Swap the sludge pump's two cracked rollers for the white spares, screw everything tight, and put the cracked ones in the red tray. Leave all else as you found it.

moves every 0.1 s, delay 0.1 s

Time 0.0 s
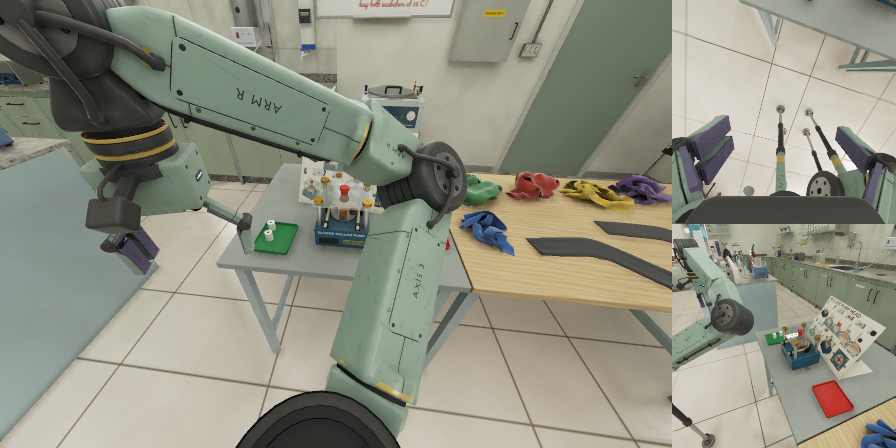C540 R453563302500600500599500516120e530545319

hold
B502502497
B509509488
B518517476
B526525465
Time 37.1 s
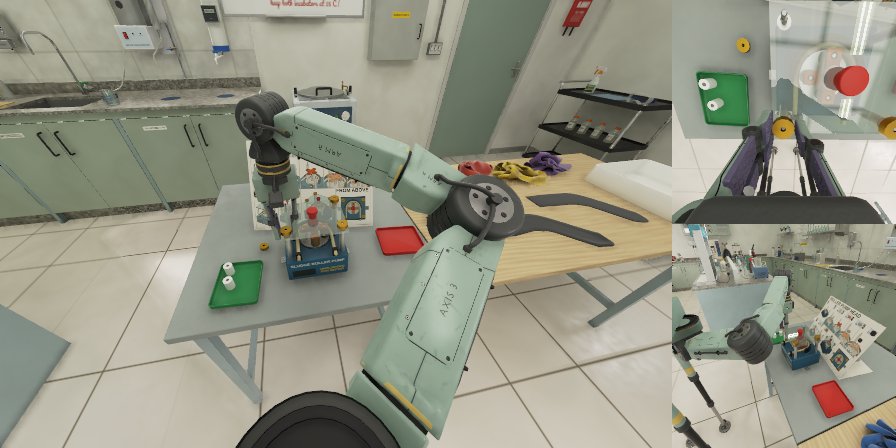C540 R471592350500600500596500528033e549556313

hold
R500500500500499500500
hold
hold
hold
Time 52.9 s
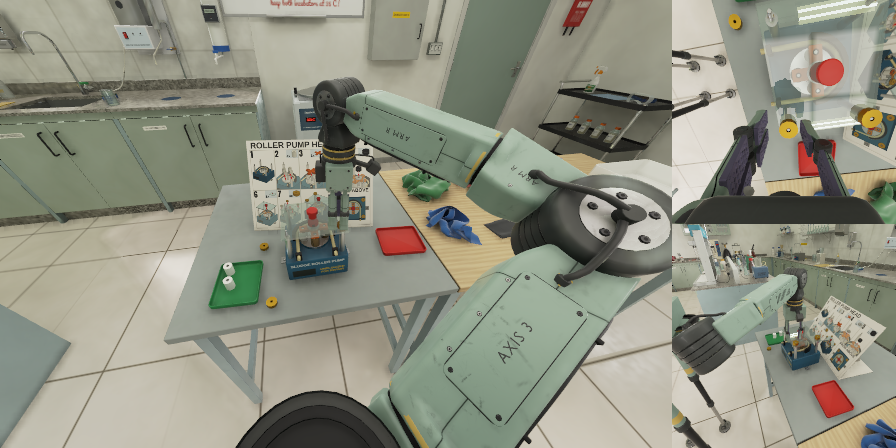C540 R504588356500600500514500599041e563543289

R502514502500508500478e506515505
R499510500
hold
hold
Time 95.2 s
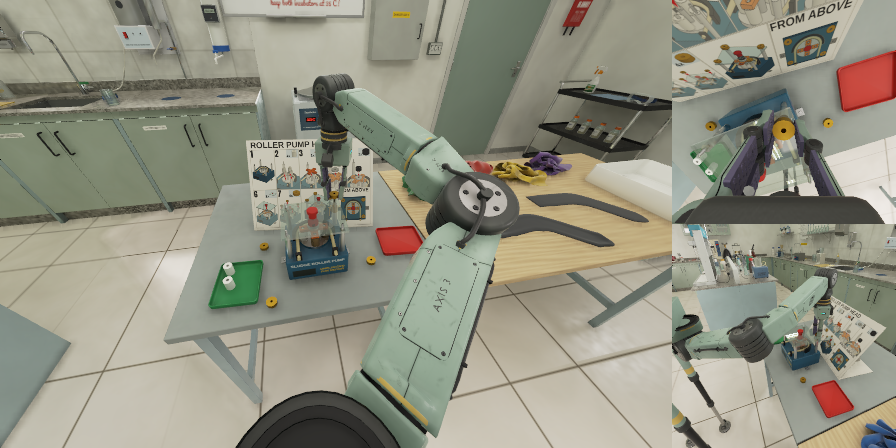C540 R500589385500600500597500476025e548555313

R517492497500544500500
R522500496500553500500
R522507495500553500500
R521511496500553500500
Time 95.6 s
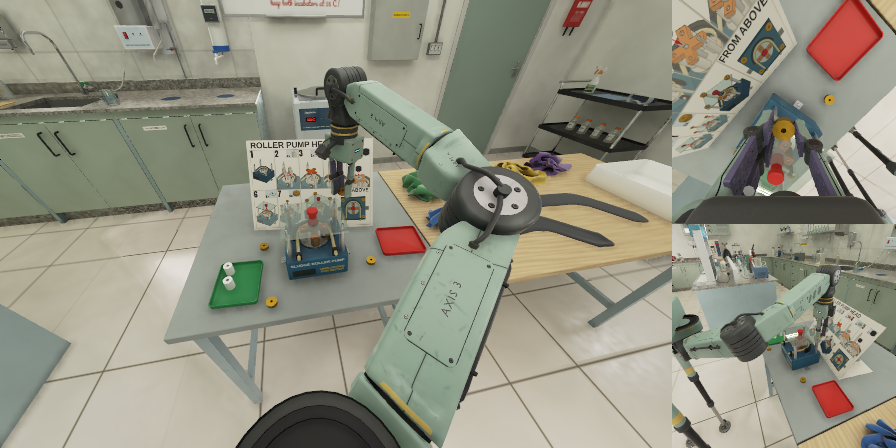C540 R508587383500600500556500417025e552550308

R520514496500554500500
R517517496500553500500
R516519497500555500500e509494487
R514519497500554500500
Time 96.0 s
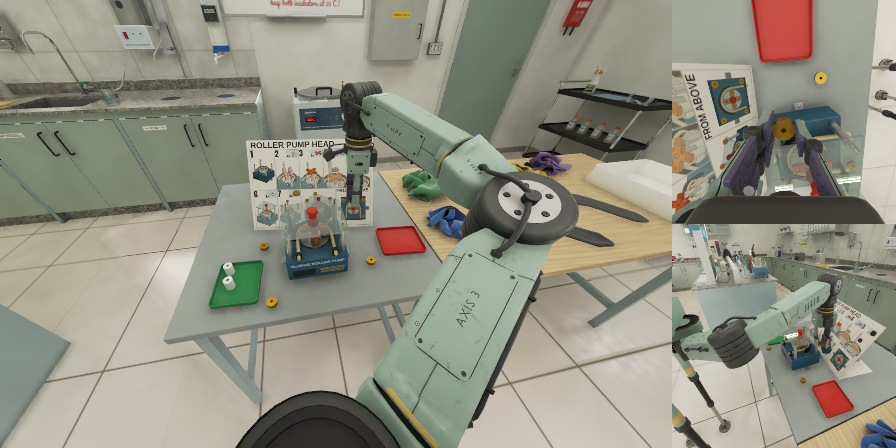C540 R516594382500600500480500402025e557549302

R513520497500555500500e509503493
R512522498500554500500e511511496
R510524498500552500500e508508496
R509525498500542500500e506505496
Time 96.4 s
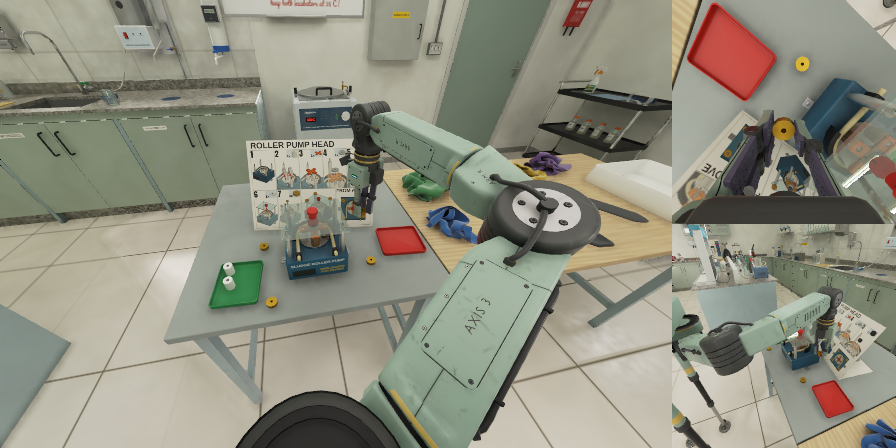C540 R521604380500600500416500446025e560551299

R508528498500530500500
R507538498500516500500
R507546498
R505544499
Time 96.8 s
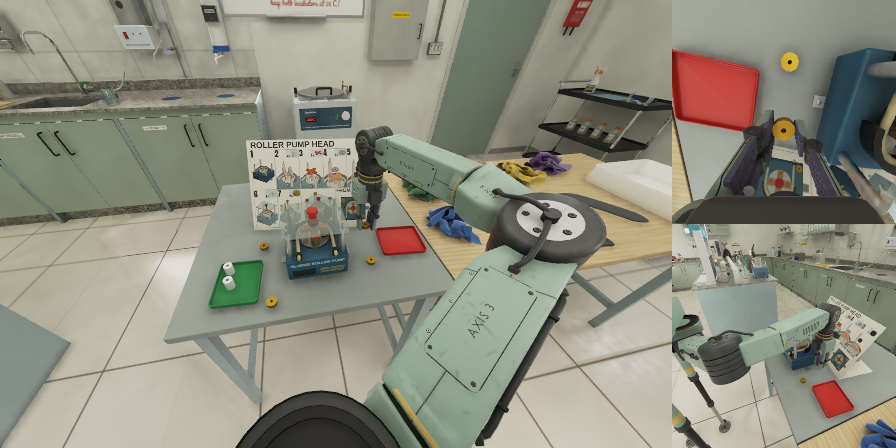C540 R524620380500600500404500472025e564556298

R502536500
R500526499
R500517500500500500516
R501508500
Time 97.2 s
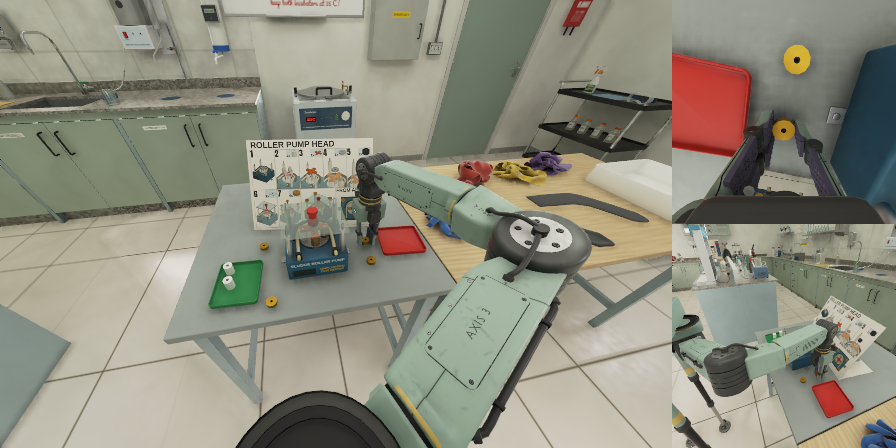C540 R525632379500600499404500472026e565562299

R500502501
hold
R500501500
hold
